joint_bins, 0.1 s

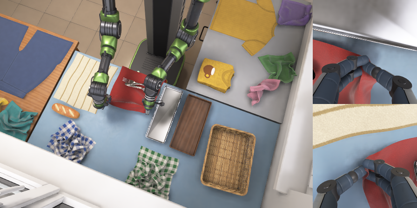R joints -13 23 71 -10 -71 -160, 604 -112 50, -26 0 -97, -96 11 26, 0, tips 0 -5 142, 12 5 144, -12 6 145. L joints -12 0 99 -17 -55 -156, 557 149 60, 13 0 -99, 98 14 13, 0, tips 0 5 143, 12 -2 144, -12 -7 146. Torso joints 655. Base. Camera 784 273 1268, -22 -7 -97, -36 93 1

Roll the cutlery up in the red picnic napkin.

128 129 123 128 131 128 0 128 128 128 128 128 128 128 128 128 128 129 124 128 131 129 0 128 128 128 128 128 128 128 128 128 128 128 128 128
